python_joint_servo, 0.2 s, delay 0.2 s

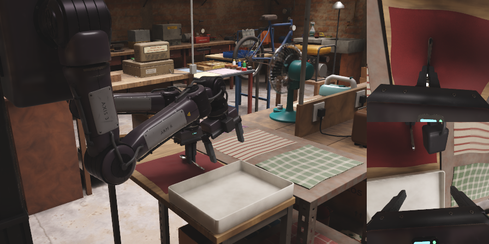R joints 2 2 -7 108 -7 -92 -76, 510 -179 121, 31 0 -95, 95 0 31, 110. L joints 23 -8 -20 65 -42 -89 -27, 508 4 21, 0 0 -100, -100 1 0, 6. Torso joints 866. Base. Camera -176 -902 526, 56 77 -30, 80 -59 -3
right.servo_j([0.039, 0.031, -0.121, 1.885, -0.121, -1.608, -1.323])
right.gripper.move(0.110)
left.servo_j([0.406, -0.145, -0.343, 1.140, -0.739, -1.559, -0.472])
left.gripper.move(0.006)
torso.move(0.866)
base.move(0.000, 0.000, 0.000)

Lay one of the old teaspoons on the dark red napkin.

left.servo_j([0.402, -0.132, -0.342, 1.138, -0.741, -1.547, -0.476])
left.gripper.move(0.010)
